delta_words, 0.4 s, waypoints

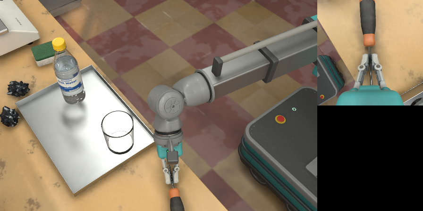R 32 785 376, 8 82 -57, -99 0 -14, 6. Camera 801, 0 79 61, 100 0 0

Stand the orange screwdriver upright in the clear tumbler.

R up 9 close 6
